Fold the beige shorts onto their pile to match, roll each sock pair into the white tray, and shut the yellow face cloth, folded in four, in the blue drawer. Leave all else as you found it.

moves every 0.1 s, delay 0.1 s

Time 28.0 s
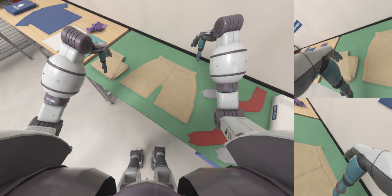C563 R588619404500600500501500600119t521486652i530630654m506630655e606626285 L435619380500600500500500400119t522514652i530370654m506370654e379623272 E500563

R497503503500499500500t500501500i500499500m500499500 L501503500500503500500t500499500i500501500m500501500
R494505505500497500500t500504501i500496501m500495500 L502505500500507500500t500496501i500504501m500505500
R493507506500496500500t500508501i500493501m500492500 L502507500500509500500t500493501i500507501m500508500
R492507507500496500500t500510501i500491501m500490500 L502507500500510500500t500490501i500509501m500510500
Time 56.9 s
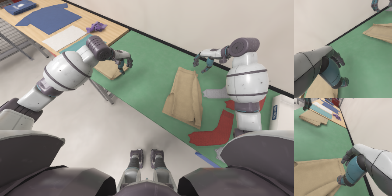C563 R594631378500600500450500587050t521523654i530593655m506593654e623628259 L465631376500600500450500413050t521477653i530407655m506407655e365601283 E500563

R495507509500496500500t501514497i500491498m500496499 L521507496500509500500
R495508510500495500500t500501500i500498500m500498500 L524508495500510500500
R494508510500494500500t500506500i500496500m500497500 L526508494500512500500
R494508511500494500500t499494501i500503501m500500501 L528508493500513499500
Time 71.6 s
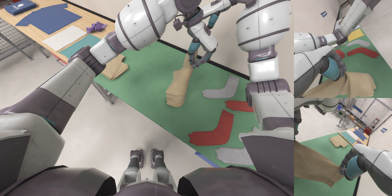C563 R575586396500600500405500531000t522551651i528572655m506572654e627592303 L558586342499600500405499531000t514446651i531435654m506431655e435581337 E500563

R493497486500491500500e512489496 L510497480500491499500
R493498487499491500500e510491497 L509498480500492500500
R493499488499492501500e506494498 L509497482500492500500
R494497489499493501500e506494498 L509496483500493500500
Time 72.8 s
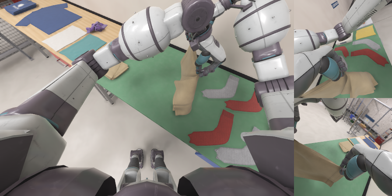C563 R569591391500600500400500509000t523551651i528572655m506571654e633587301 L564591332500600500400500509000t514446651i531435654m506431655e437585336 E500563

R496518513500500500500 L496518513
R495518514 L495519514
R494520515 L493520515
R492521516 L492520515
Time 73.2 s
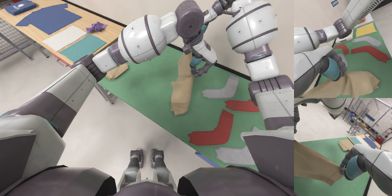C563 R568599397500600500400500509000t523551651i528572655m506571654e629589304 L562599338500600500400500509000t514446651i531435654m506431655e434588334 E500563

R491521517 L492520516
R490520517 L491521516
R490521518 L489522517
R488522519 L488522518
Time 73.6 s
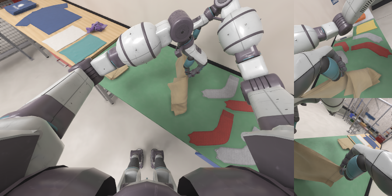C563 R564608404500600500400500509000t523551651i528572655m506571654e624591307 L559607345500600500400500509000t514446651i531435654m506431655e430592332 E500563

R487522520 L487523519
R485522520 L486523519
R485522520 L484523519
R484521518 L485521518
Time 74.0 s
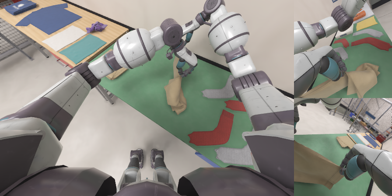C563 R558617412500600499400500509000t523551651i528572655m506571654e616592312 L553617353500600500400500509000t514446651i531435654m506431655e425595329 E500563

R490512511 L489513512500500500500
hold
R501499500 L501500499
L502500498500500500500
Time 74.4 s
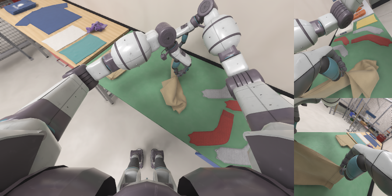C563 R555622416500600500400500509000t523551651i528572655m506571654e611593315 L550621357500600500400500509000t514446651i531435654m506431655e422597327 E500563

hold
hold
hold
hold
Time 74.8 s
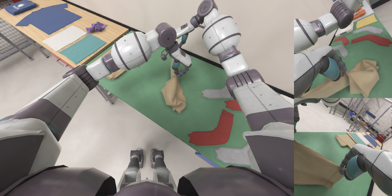C563 R555622416500600500400500509000t523551651i528572655m506571654e611593315 L550622357500600500400500509000t514446651i531435654m506431655e422597327 E500563

hold
hold
hold
hold
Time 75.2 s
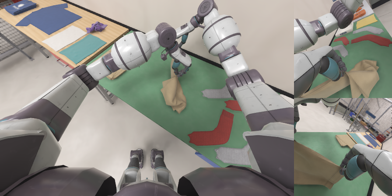C563 R555622416500600500400500509000t523551651i528572655m506571654e611593315 L550622357500600500400500509000t514446651i531435654m506431655e422597327 E500563

hold
hold
hold
hold
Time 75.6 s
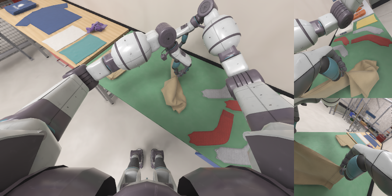C563 R555622416500600500400500509000t523551651i528572655m506571654e611593315 L550622357500600500400500509000t514446651i531435654m506431655e422597327 E500563

hold
hold
hold
hold
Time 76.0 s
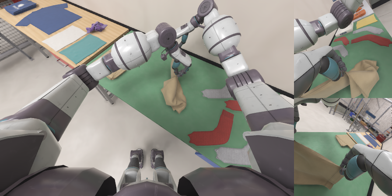C563 R555622416500600500400500509000t523551651i528572655m506571654e611593315 L550622357500600500400500509000t514446651i531435654m506431655e422597327 E500563

hold
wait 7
R501503504501501500500 L501504505
R502506509502502500500 L502508510
R503509512503503500500 L502511514
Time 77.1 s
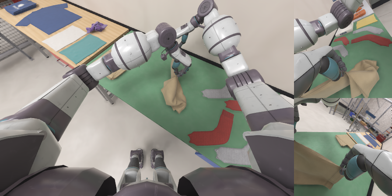C563 R555622417500600501400500509000t523551651i528572655m506571654e611593315 L550622358500600500400500509000t514446651i531435654m506431655e422597327 E500563

R503510513503503500500 L502512516
R502511514503503500500 L501513517
R500512514504503500500 L500515517
R499512515505504500500 L498515517
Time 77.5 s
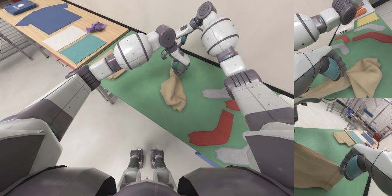C563 R556627422500600504401500514000t522551651i528572655m506571654e609594315 L551627364500600499400500509000t514446651i531435654m506431655e425598327 E500563

R498514515505504499500 L496516517
R496515514505504500500 L493517516e497501499
R493515513505505500500 L491518514
R490517512505505500500 L487519513
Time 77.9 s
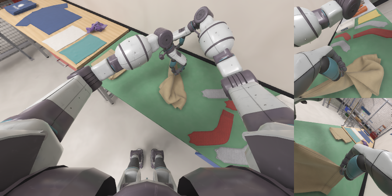C563 R556632428501599510402499519000t522551651i528572655m506571654e607596316 L549634371500600499400500509000t514445651i531435654m506431655e425599327 E500563

R488517512505504500500 L485518513
R486519512505504500500 L482519515
R483519513504504500500 L481520515
R481519514504504500500 L480520515
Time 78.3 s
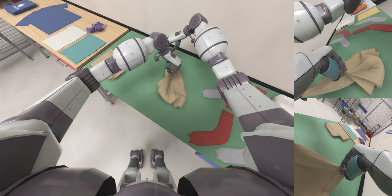C563 R551640434501599516403497525000t522551651i528572655m506571654e603600316 L543642377500600500400500509000t514445650i531435654m506431655e423600325 E500563

R480519515505504500500 L480519515
R479519514505503500500 L480518514
R479519514505503501500 L480517513
R479517512504503501500 L478516511
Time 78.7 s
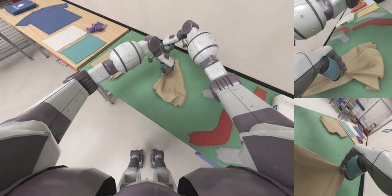C563 R543648440502598521405496530000t522551651i528572655m506571654e596602317 L535650383500600499400500509000t514445650i531435654m506431655e420602323 E500563

R478517510504503500500 L478516509
R476516509504503500500 L477515507
R475516507503503500500 L476514505
R474515504503502501500 L475514502
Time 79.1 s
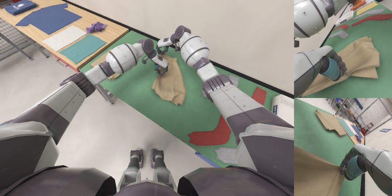C563 R533655445502597526406493534000t522551651i528572655m506571654e588605318 L526657387500600500400500509000t514445650i531435654m506431655e416604320 E500563

R473514502503502501500 L475514501e483501492
R474514501503502500500 L475513500
R474512501503502500500 L476511499
R474511499503502500500e489506498 L477510498500500500500
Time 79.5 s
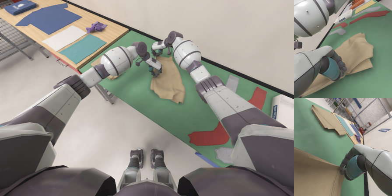C563 R523661446503596529407491537000t522551651i528571655m506571654e581608318 L515662388500600500400500509000t514445650i531435654m506431655e409605317 E500563

R475511498503502501500e490507497 L477510497
R476509498502502501500e489506498 L478508497
R477510498502502500500 L480508497
R480508499502502500500 L482507497
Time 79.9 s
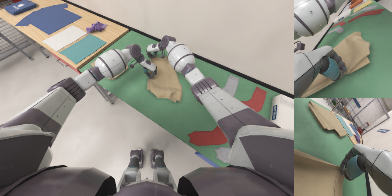C563 R512666446503595532408489539000t522551651i528571655m506571654e576611318 L506666388500600500400500509000t514445650i531435654m506432655e403606314 E500563

R482506499 L485505497
R489503499 L491503498
R497501500501500500500
L500501499
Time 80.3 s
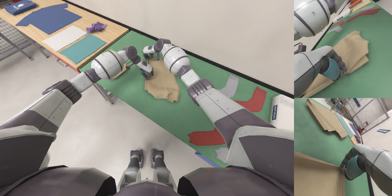C563 R505669445503594533409489540000t522551651i528571654m506571654e573612317 L500668387500600500400500509000t514445650i531435654m506432654e399606311 E500563

hold
hold
Rt503522490i501481492m500492496
Rt501505497i501494497m500501499
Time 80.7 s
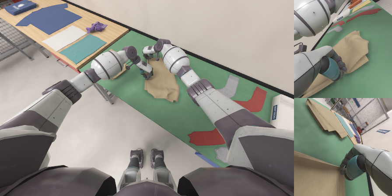C563 R505669445503594534409489540000t522551651i528571655m506571654e573613317 L500668387500600500400500509000t514445650i531435654m506432654e399606311 E500563

Rt500488501i501508499m500509500 L500501499
Rt499483502i500512500m500512501
Rt499481503i500513501m500510501
Rt499490501i500506501m500504500
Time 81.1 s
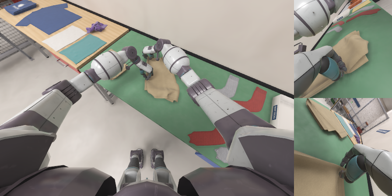C563 R505669445503594534409489540022t522538653i530580654m505581654e572613317 L500668387500600500400500509000t514445650i531435654m506432654e399606311 E500563

Rt500497500m500501500
Rt500501500
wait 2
R500484500t500498500i500502500m500502500
R499469500t500494500i500505500m500505500
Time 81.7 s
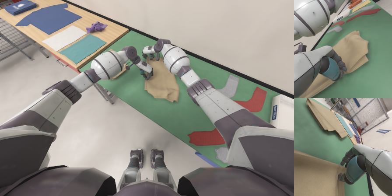C563 R505669445503594534409489540031t521533653i530584655m506584654e573613317 L500668387500600500400500509000t514445650i531435654m506432654e399606311 E500563

R500463500500502500500t500491500i500509500m500509500
R500473499498503501500t500490500i500510500m500510500
R503481498496506502500
R506484497495508502500
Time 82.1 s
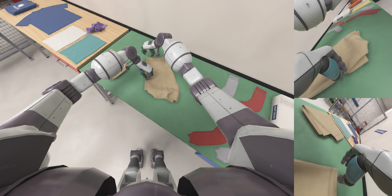C563 R505657445504594533410489542048t521524653i530592655m505593654e576611318 L500668387500600500400500509000t514445650i531435654m506432654e399606311 E500563

R511486493495510502500
R516487489495510502500
R521488484494511503500
R524488481493511503500
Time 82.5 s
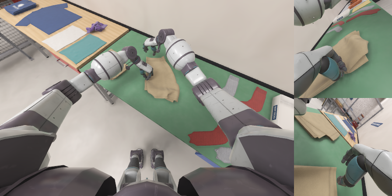C563 R510650442505596526417489554055t521521653i530596655m505596654e580611316 L500668386500600500400500509000t514445650i531435654m506432654e399606311 E500563

R529490478493512503500
R532491476493512502500
R535494472493512502500
R537494471493513503500
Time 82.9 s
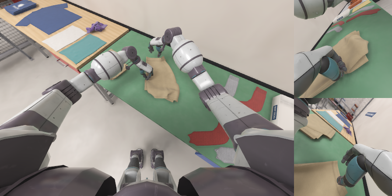C563 R521646432504599516428492569055t521521653i530596655m505596654e590615309 L500668387500600500400500509000t514445650i531435654m506432654e399606311 E500563

R538495470492513503500
R537496471492513503500
R534498473493513502500
R531500474494513502500
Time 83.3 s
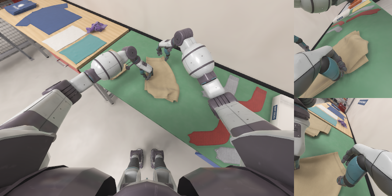C563 R536644420502600506442496582055t521521653i530596655m505596654e601619299 L500668387500600500400500509000t514445650i531435654m506432654e399606311 E500563

R529501474496514501500
R528502474498514501500
R526503474499514500500
R526503474499514500500
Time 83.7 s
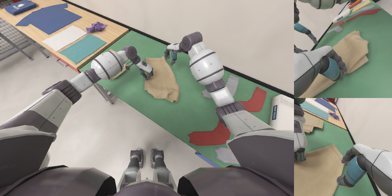C563 R549644408500600501460499592055t521521653i530596655m505596654e610622288 L500668387500600500400500509000t514445650i531435654m506432654e399606311 E500563

R524504474499514499500
R523506475499513499500
R522506476500512500500
R521506476500512500500
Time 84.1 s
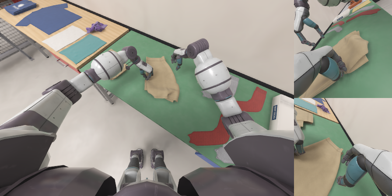C563 R559645397500600500479500598055t521520653i530596655m505596654e616626276 L500668387500600500400500509000t514445650i531435654m506432654e399606311 E500563

R520507477499511499500
R518507479499510499500
R516508480500510500500
R516508481500509500500
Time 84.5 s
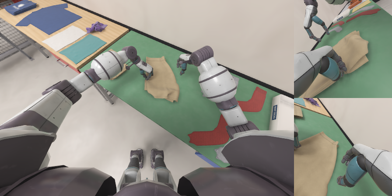C563 R567648388500600500495500600055t521520653i530596655m505596654e620628265 L500668387500600500400500509000t514445650i531435654m506432654e399606311 E500563

R514507483499508499500
R512506486499507499500
R506504492
R502502497
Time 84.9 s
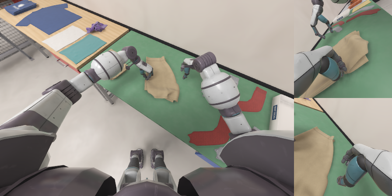C563 R573650381500600500507500600055t521521653i530596655m505596654e621630257 L500668387500600500400500509000t514445650i531435654m506432654e399606311 E500563

R500500501500501500500
hold
R500500500
hold
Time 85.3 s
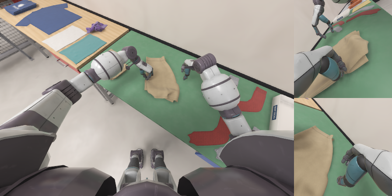C563 R574651380500600500509500600055t521520653i530596655m505596654e621630256 L500668387500600500400500509000t514445650i531435654m506432654e399606311 E500563

hold
R494502502500499500500
R488503503
R484505504
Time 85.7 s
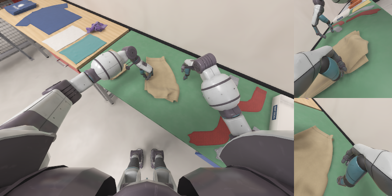C563 R573651380500600500509500600055t521521653i530596655m505596654e621630256 L500668387500600500400500509000t514445650i531435654m506432654e399606311 E500563

R482506505
R481509505500499500500
R482510505
R483512505500499500500
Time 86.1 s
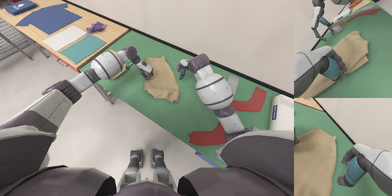C563 R566654382500600500508500600055t521521653i530596655m505596654e616633259 L500668387500600500400500509000t514445650i531435654m506432654e399606311 E500563

R484513505500499500500
R487515503
R489516502500499500500
R493516502
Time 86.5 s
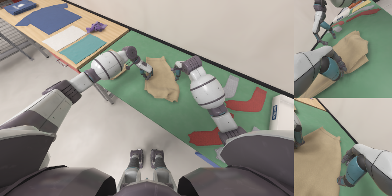C563 R560659384500600500507500600055t521521653i530596655m505596654e611635260 L500668387500600500400500509000t514445650i531435654m506432654e399606311 E500563

R496516501501499500500
R498517500
R499519500e500501496
R499517500500500500500
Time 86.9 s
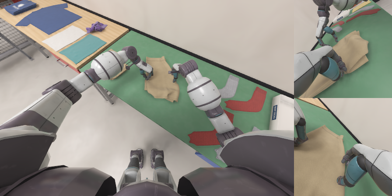C563 R558666384500600500505500600055t521520653i530596655m505596654e609637259 L500668387500600500400500509000t514445650i531435654m506432654e399606311 E500563

R500514500
R500509500
hold
hold
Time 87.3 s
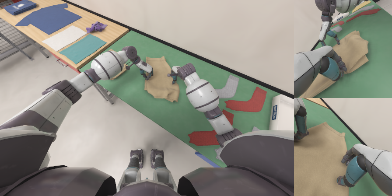C563 R557672384500600500505500600055t521520653i530596655m505596654e609637258 L500668387500600500400500509000t514445650i531435654m506432654e399606311 E500563

hold
R500502500
R500503500t501504500i500498500m500498500
Rt500503500i500499500m501500500
Rt501512498i500494499m500497499
Rt502521496i500488498m500494498
Rt503529493i500482497m500491498
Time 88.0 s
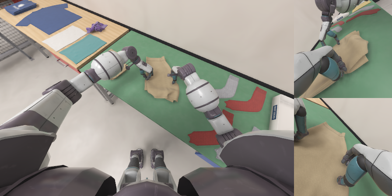C563 R557672385500600500505500600051t521523653i530594654m506595654e609637258 L500668387500600500400500509000t514445650i531435654m506432654e399606311 E500563

Rt503528492i500481496m500490498
R500502500t501520495i500485497m500491499
Ri500489497m500492499
Ri499490498m500494500
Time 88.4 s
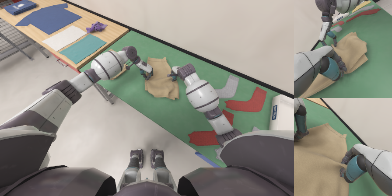C563 R557672384500600500505500600010t523551647i530578652m506584652e609637258 L500668387500600500400500509000t514445650i531435654m506432654e399606311 E500563

Rt502510497i499488497m500493499
hold
Rt502513495i500487496m501493498
Rt502516494i500485495m501492498
Rt503517493i500485495
Ri499484495m500492498
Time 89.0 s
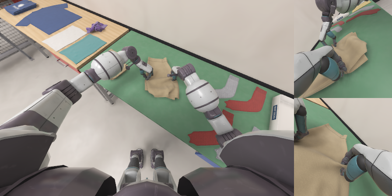C563 R557672385500600501505499600003t522553648i530575652m506578653e609637258 L500668387500600500400500509000t514445650i531435654m506432654e399606311 E500563

R500503500t503518493m500491498
Rm500491497
Rt503520492i500483494m500491497
Rm501490497
Ri500482494
Rt503521491
Ri499482493m500490496
hold
Ri498482493m500489496
hold
R500500499 L500496501
